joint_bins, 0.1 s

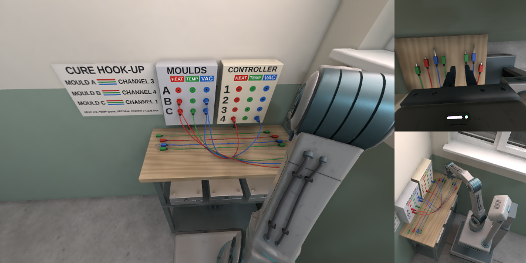R joints 24 14 -12 102 -5 60 54, 435 -296 96, -1 -16 -99, -100 -3 1, 22. Torso joints 319. Base. Camera 8 145 539, 76 -4 -65, -6 -100 0

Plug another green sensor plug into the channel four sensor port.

128 138 129 117 131 131 129 50 128 128 128 128
